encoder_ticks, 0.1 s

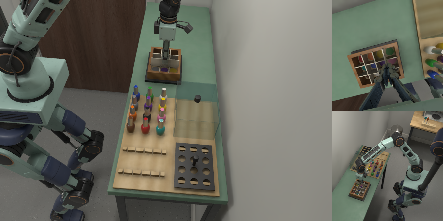R joints -7 35 31 95 -21 56 45, 484 248 85, 0 -1 -100, -1 -100 1, 2. Torso joints 334. Camera 482 -634 779, 2 65 -76, 100 5 7
1974,2447,2397,3130,1809,2684,2560,2,334

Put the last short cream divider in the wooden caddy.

1980,2462,2406,3137,1790,2669,2574,0,334
